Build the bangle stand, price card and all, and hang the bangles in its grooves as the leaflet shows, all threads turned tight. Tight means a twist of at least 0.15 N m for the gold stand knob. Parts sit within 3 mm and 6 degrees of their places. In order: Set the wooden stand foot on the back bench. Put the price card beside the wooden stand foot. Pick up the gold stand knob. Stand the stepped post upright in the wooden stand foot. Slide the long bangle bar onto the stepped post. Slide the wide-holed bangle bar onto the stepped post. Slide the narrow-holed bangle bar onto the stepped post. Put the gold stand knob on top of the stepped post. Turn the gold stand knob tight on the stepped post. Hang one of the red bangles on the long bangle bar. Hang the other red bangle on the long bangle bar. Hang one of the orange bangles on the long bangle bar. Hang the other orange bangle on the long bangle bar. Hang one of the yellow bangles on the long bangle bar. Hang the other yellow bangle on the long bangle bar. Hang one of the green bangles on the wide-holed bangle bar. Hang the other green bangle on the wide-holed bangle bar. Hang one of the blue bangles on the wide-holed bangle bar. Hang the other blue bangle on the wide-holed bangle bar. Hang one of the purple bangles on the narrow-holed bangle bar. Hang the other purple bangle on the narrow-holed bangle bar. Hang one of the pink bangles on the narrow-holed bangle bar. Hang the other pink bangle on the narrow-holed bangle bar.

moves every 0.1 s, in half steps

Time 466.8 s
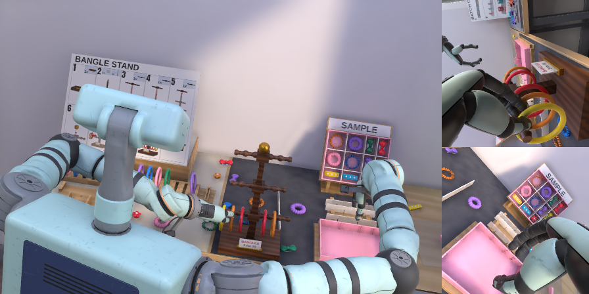C532 R610716530500600500515500599038t512514604i518565606m503565605e597677434 L524739542533563571406516530011t512472605i518449606m504449606e420694540

hold
Lt500500499
hold
hold
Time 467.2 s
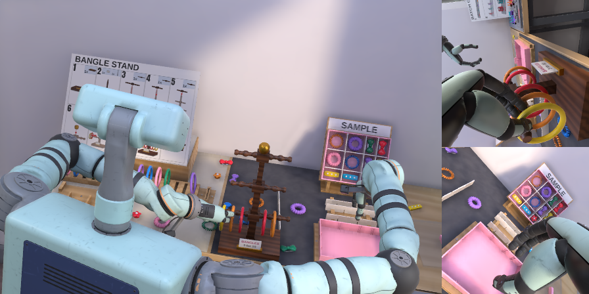C532 R610716530500600500515500599038t512514604i518565606m503565605e597677434 L524739542533563571406516530012t512473604i518449606m504448606e420694540

hold
hold
hold
L495480479
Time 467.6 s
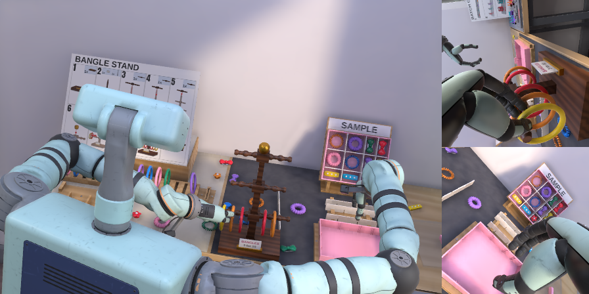C532 R610716530500600500515500599038t512514604i518565606m503565605e597677434 L524739542533563571406516530012t512473604i518449606m504448606e420694540

L487464464e499482504
L459472493e468474504
L430490535500498502500
L417502557
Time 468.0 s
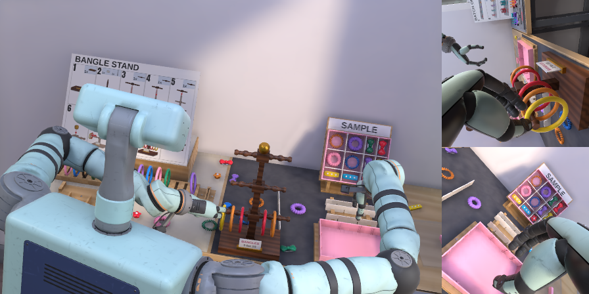C532 R610716530500600500515500599038t512514604i518565606m503565605e597677434 L516734542532563571406516529012t512473604i518449606m504448606e412689541

L416506562499498502500
L416506562497498503500
L414504560499498504500e426466485
L413502556499498504500
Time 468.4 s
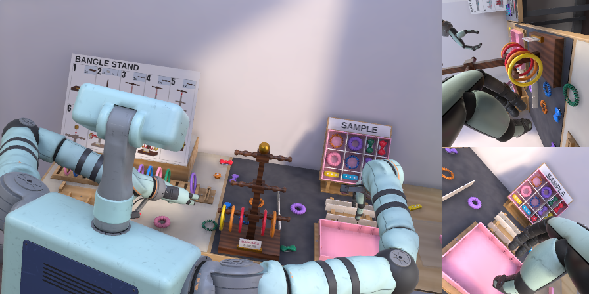C532 R610716530500600500515500599038t512514604i518565606m503565605e597677434 L497736556530564571405514528012t512473604i518449606m504448606e394683539

L412500554497496505500
L410500555497496505500
L410500553497498505500
L410500553497498505500
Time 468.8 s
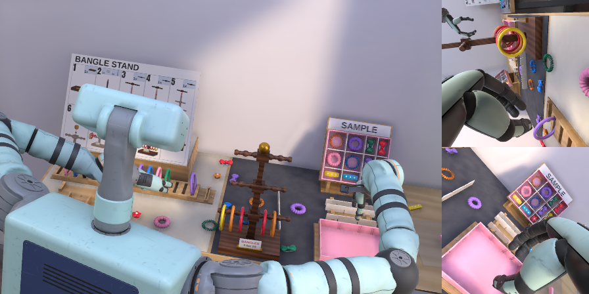C532 R610716530500600500515500599038t512514604i518565606m503565605e597677434 L478737568527566570404511526012t512473604i518449606m504448606e379676533

L410500555499496504500
L412500554499496504500
L412500552497496505500
L412500552497496505500
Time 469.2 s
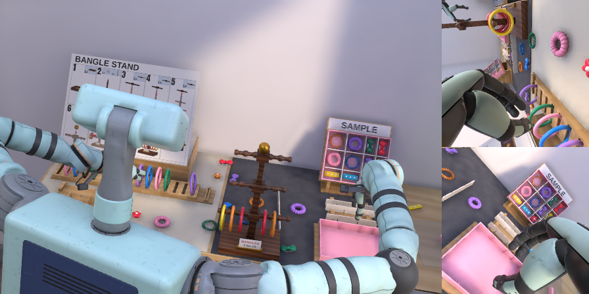C532 R609716530500600500515500599038t512514604i518565606m503565605e597677434 L458737581523568569403508523012t512473604i518449606m504448606e370671526

L412500554499498504500
L412504554499498504500
L421510554497496505500
L451522551
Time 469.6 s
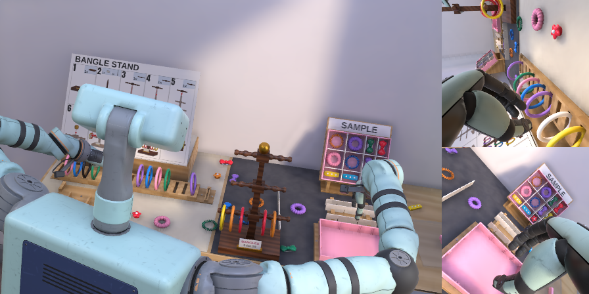C532 R609716530500600500515500599038t512514604i518565606m503565605e597677434 L439739594519570568403506521012t512473604i518449606m504448606e367669524

L483534541500498502500
L497524523
hold
hold
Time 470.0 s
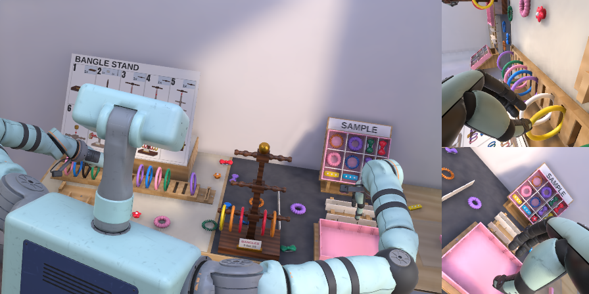C532 R609716531500600500515500599038t512514604i518565606m503565605e597677434 L437744600518571568402505521012t512473604i518449606m504448606e370674526

hold
hold
hold
L501498498
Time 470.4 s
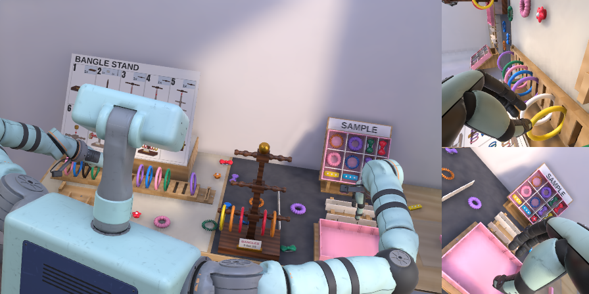C532 R609716530500600500515500599038t512514604i518565606m503565605e597677434 L437744600518570569402505521012t512473604i518449606m504448606e370674526

L503498497
hold
hold
hold
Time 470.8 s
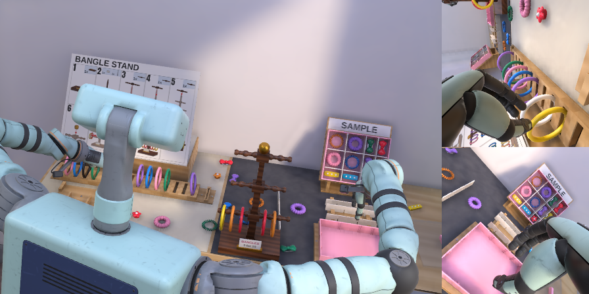C532 R609716530500600500515500599038t512514604i518565606m503565605e597677434 L438744600518570569402505521012t512473604i518449606m504448606e370674526

L501506506
L503516514
L504520517
L502518518500498500500
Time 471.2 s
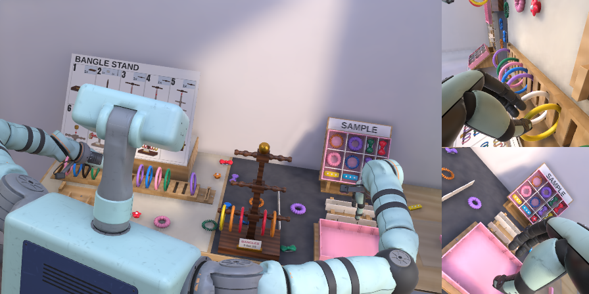C532 R609716531500600500515500599038t512514604i518565606m503565605e597677434 L438748603518571568402505521012t512473604i518449606m504448606e372677528

L503510512
L501504504
hold
hold
L500496498
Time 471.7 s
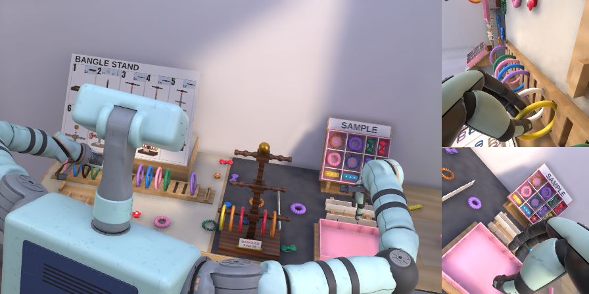C532 R609716530500600500515500599038t512514604i518565606m503565605e597677434 L439750604518571569402505520012t512473604i518449606m504448606e374679529

Lt500496500i500506499m500506499
hold
Lt500496501i500506500m500506500
Lt500501500i500501500m500503500
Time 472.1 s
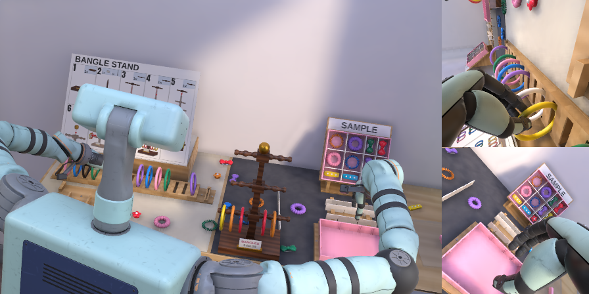C532 R609716530500600500515500599038t512514604i518565606m503565605e597677434 L439750604518571569402505520006t512472605i518453606m503453606e374679529

Lt501496498i499502499m500500499
Lt501492497i499503498m500500499
L500496498
Li500504498m500502499
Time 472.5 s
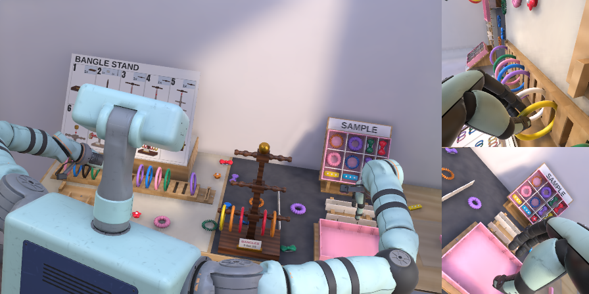C532 R609716530500600500515500599038t512514604i518565606m503565605e597677434 L439750604518571569402505520005t512470604i517453605m503453605e374679529

L500490498m500503499
L500484498
L499474496i500504499
L501462494
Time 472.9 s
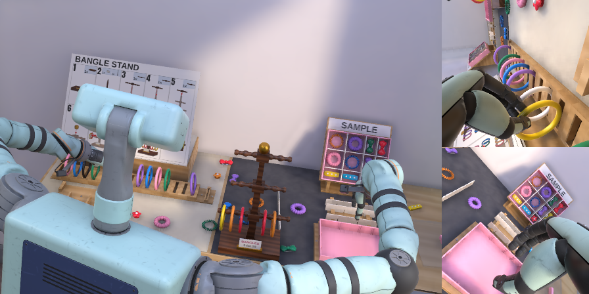C532 R609716531500600500515500599038t512514604i518565606m503565605e597677434 L439746604517571569402505520004t512470604i518453605m503453605e373676529

L498456482
L494456460
L493458444
L491458438
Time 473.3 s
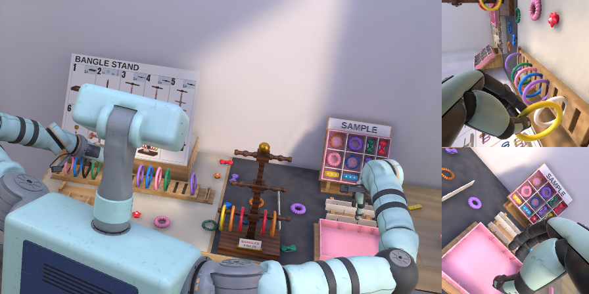C532 R609716530500600500515500599038t512514604i518565606m503565605e597677434 L437737595517570569402505519004t512470604i518453605m503453605e368668524

L493468452
L496486476
hold
hold
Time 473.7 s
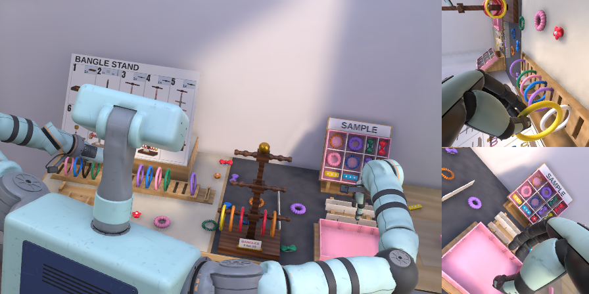C532 R610716530500600500515500599038t512514604i518565606m503565605e597677435 L437734591517571569402505520004t512470604i518453605m503453605e365665520

hold
L534494469
L570494440
L582492431501502498500
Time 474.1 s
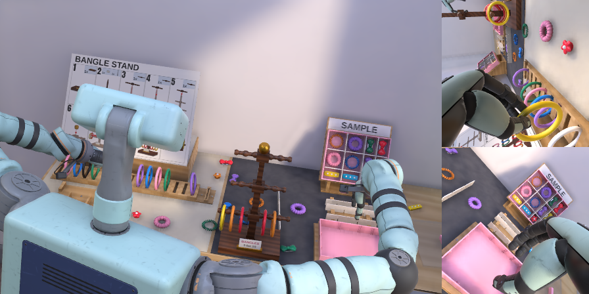C532 R609715530500600500515500599038t512514604i518565606m503565605e597677434 L446734583518570569402505520004t512470604i518453605m503453605e366664521

L582492431
L580494431502500500500
L582494431
L580494431
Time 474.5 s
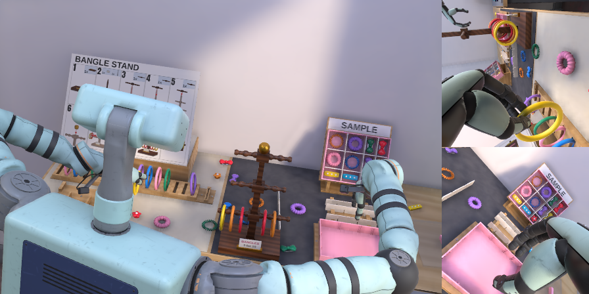C532 R609716530500600500515500599038t512514604i518565606m503565605e597677435 L464733567518570570402505520004t512470604i518453605m503453605e372664526

L580492433501502498500e553508539
L580492431e563512540
L580494431
L580494431
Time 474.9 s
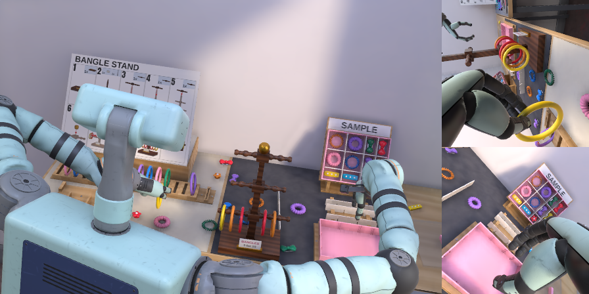C532 R610716530500600500515500599038t512514604i518565606m503565605e597677434 L482732552519569570402506521004t512470604i518453605m503453605e385667535

L580494431502500500500
L580494433
L580492433502502500500e603522524
L578492432e607518517
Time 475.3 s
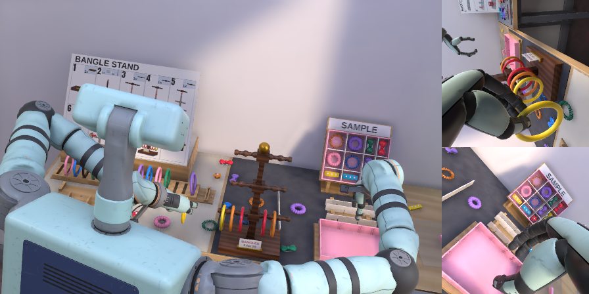C532 R610716530500600500515500599038t512514604i518565606m503565605e597677434 L498732540519568570402506521004t512470604i518453605m503453605e405672541

L578492432501500498500e609522508
L581494435501500498500e609522500
L584494440e612522487
L590496453502500500500e606522480
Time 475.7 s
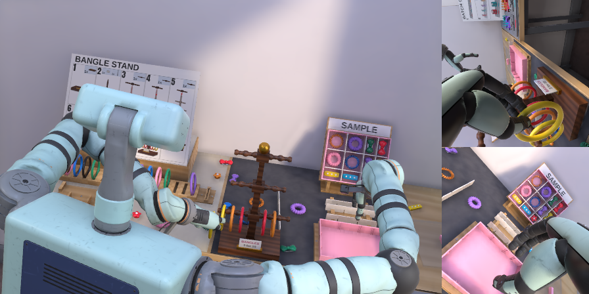C532 R610716530500600500515500599038t512514604i518565606m503565605e597677434 L519731524519568571402506521004t512470604i518453605m503453605e430677541

L595498469503500497500e601516473
L600498480t499494499
L600500488
L601500492501500498500
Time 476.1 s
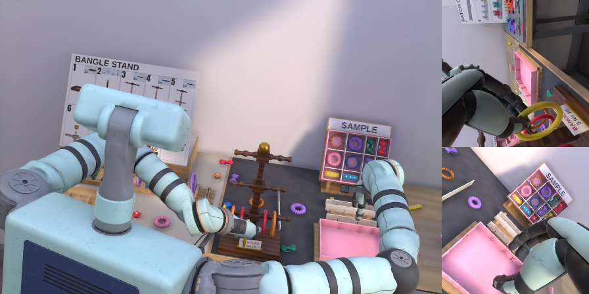C532 R610716530500600500515500599038t512514604i518565606m503565605e597677434 L542732520519567572402506520004t512470605i518454605m503453605e451680534

L601498494503500497500e579506454
L600500496e576502449
L599500501503500497500e573508443
L587502520505502497500e559510446
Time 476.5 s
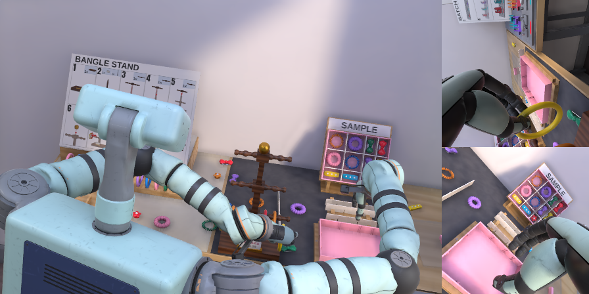C532 R610716530500600500515500599038t512514604i518565606m503565605e597677434 L565733519519565574402506519004t512470605i518454605m503453605e468681522

L573504544505502497500
L556506562505502497500
L536506572506502499500
L499504564506502499500
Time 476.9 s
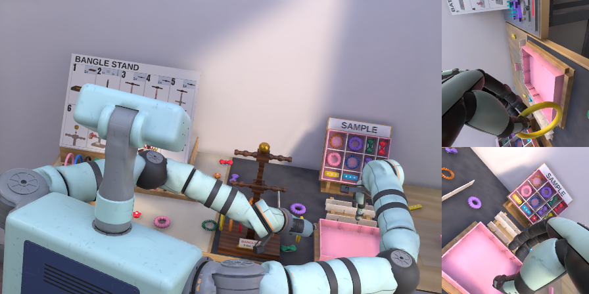C532 R610716530500600500515500599038t512514604i518565606m503565605e597677435 L576735532519562576402506520004t512470605i518454605m503453605e476684514

L466502547t501493498m500504498
L449504529503502497500e463498542
L448506513
L466504504
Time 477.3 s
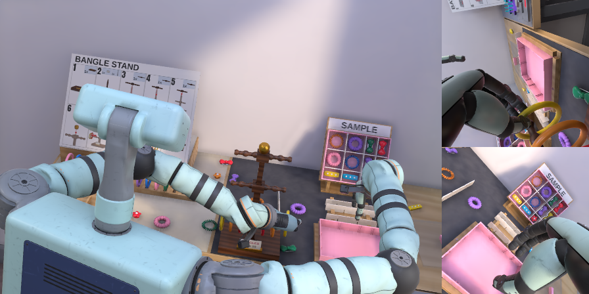C532 R610716530500600500515500599038t512514604i518565606m503565605e597677434 L567736537521560577403507521004t512470605i518454605m503453605e468684522

hold
hold
hold
hold
hold
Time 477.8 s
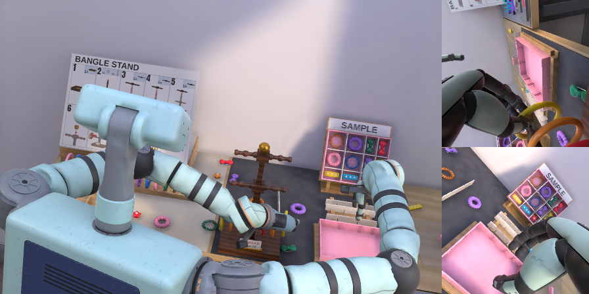C532 R610716530500600500515500599038t512514604i518565606m503565605e597677434 L567737537521560577403507521004t512470605i518454605m503453605e467684523

L494496501
L492496502500500502500
hold
hold
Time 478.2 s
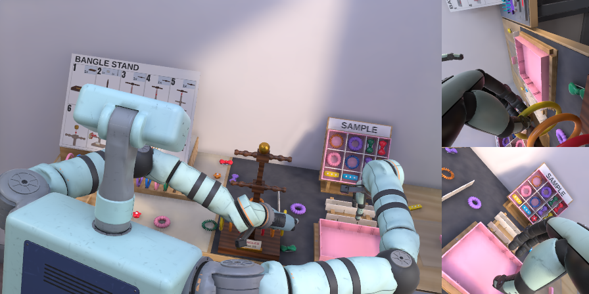C532 R610716530500600500515500599038t512514604i518565606m503565605e597677434 L566737538520560577402506521004t512470605i518454605m503453605e467683523

L500502498500490500500
L501506498500484502500
L501506498500490502500
L500504498500496500500t501495498i500503499m501502499
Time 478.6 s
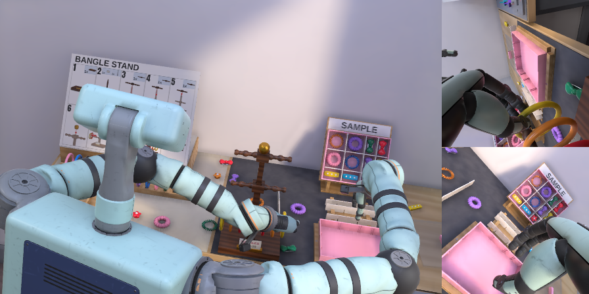C532 R610716530500600500515500599038t512514604i518565606m503565605e597677434 L567738537514560578401505514004t512470605i518454605m503453605e469685520

Lt500498500i500501500m500501500
Lt500501500i500499500m500499500
Lt500501500i500499500
Lt500502500i500498500m500498500
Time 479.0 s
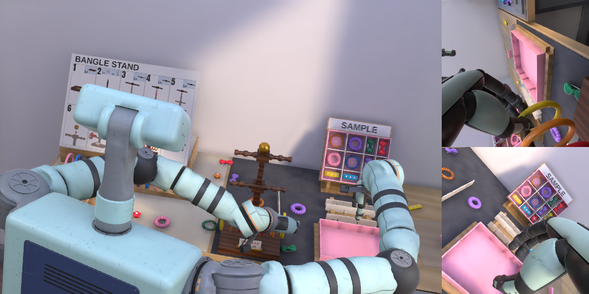C532 R610716530500600500515500599038t512514604i518565606m503565605e597677434 L566739537514561578401505513007t512472605i518453605m503452605e469686520

Lt500502500i500497500m500497500
Lt500502500
Lt500501500i500498500m500498500
Lt501500500
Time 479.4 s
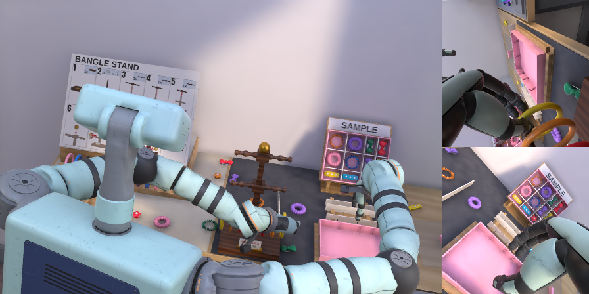C532 R610716530500600500515500599038t512514604i518565606m503565605e597677434 L567739537514560578401505513012t512474605i518450605m503449605e470686520

hold
hold
Lt500499500
hold
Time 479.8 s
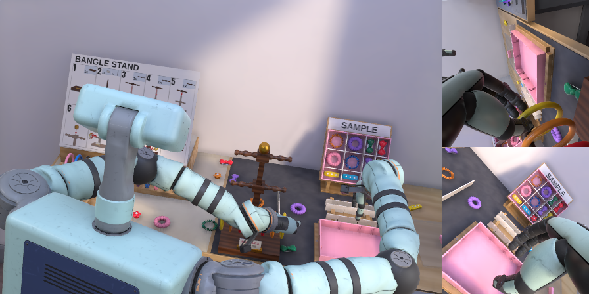C532 R610716530500600500515500599038t512514604i518565606m503565605e597677434 L567739537514560578401505513012t513473605i518449605m503449605e470686520

L497496497
hold
Li499499500
hold
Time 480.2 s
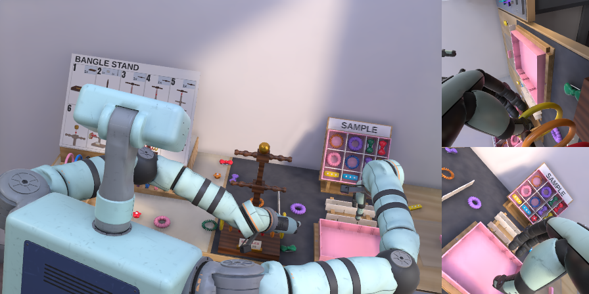C532 R610716530500600500515500599038t512514604i518565606m503565605e597677434 L567739537514560578401505513011t512473605i518449605m503449605e470686520

hold
hold
L492478475
L481462457500502498500m500499500
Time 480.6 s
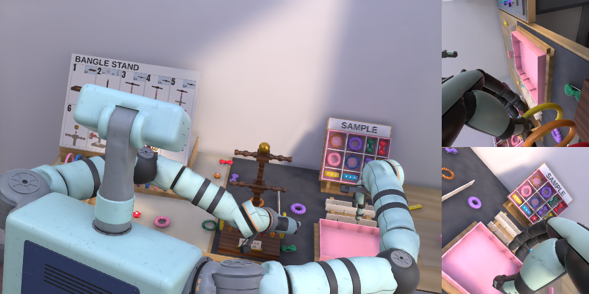C532 R610716530500600500515500599038t512514604i518565606m503565605e597677434 L566737535514561578401505513011t513473605i517448605m503449605e469685520

L445468476500508492500
L407480506503516487500e408490570
L390488523503518485500e386494571
L385494526500518484500e377502561
